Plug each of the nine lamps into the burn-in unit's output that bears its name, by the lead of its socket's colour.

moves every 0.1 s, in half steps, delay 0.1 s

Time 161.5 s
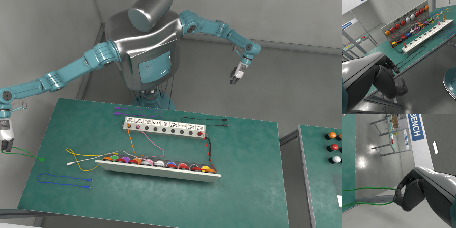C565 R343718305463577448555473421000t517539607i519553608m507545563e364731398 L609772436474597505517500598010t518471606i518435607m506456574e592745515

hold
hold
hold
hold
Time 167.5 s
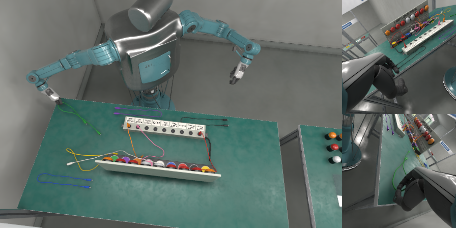C565 R330815409495600493576500435000t517539607i519553608m507545563e375751450 L609772436474597505517500598010t518471606i518435607m506456574e592745515

Rt501504499i501497499m500500501
Rt499491506i498510506m499499505
Rt497478510i496526510m499499509
Rt497470510i496531509m499501508
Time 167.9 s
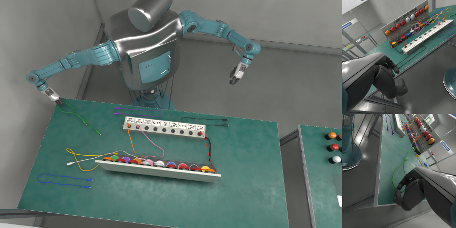C565 R330815409494600493576500435006t516532612i517563614m506544567e375751450 L609772436474597505517500598010t518471606i518435607m506456574e592745515

Ri498523505m500500506
Rt499487502m500500504
Rt500495500
hold
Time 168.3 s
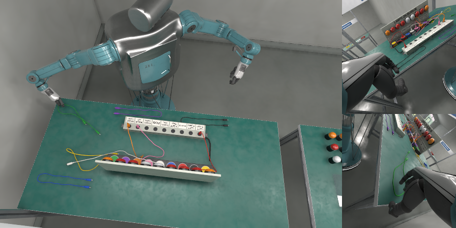C565 R330815409495600493576500435041t514509618i515585619m506544574e375751450 L609772436474597505517500598010t518471606i518435607m506456574e592745515

hold
R498498500
R498496500
R500494500
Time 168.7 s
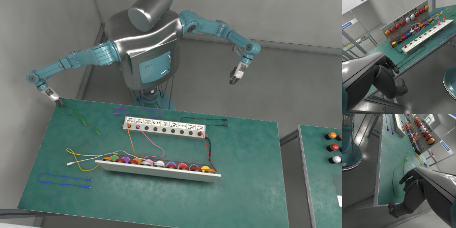C565 R330814409495600493576500435042t515508618i515585619m506544574e374751450 L609772436474597505517500598010t518471606i518435607m506456574e592745515

R500494500
R500494500
R500494500
R500492500
